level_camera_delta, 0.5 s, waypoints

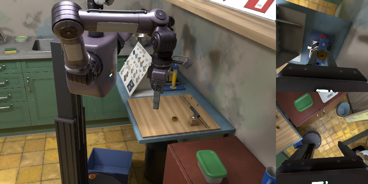R 95 442 822, 0 100 0, -21 0 -98, 110. L 250 598 1899, 1 100 -1, 91 0 40, 31. Base. Camera 842, 2 46 89, 100 -5 0

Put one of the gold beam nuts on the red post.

R501501499500500500500 L496508512501500500490 B500500500
